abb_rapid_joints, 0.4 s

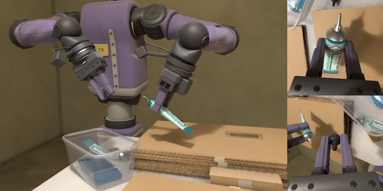R joints 86 8 -86 84 -93 57 -111, 377 142 181, 5 57 -82, 10 -82 -56, 15. L joints 39 71 -34 99 99 -85 -80, 335 262 146, 0 -43 -90, -99 14 -7, 28. Torso joints 327. Camera 957 447 284, -93 -34 -17, -34 94 -2
T_ROB_R: MoveAbsJ [86.3,7.8,-86.1,83.6,-93.3,57.3,-111.5], vmax, fine, tool0;
T_ROB_R: g_MoveTo 14.9;
T_ROB_L: MoveAbsJ [39.2,71.4,-34.1,99.1,98.8,-84.5,-80.5], vmax, fine, tool0;
T_ROB_L: g_MoveTo 27.8;
Set_torso [326.6];

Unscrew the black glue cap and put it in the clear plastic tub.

T_ROB_R: MoveAbsJ [90.3,0.0,-92.4,75.1,-95.9,68.9,-77.9], vmax, fine, tool0;
T_ROB_R: g_MoveTo 12.9;
T_ROB_L: MoveAbsJ [28.1,87.6,-35.6,108.9,96.4,-74.0,-94.2], vmax, fine, tool0;
T_ROB_L: g_MoveTo 25.4;
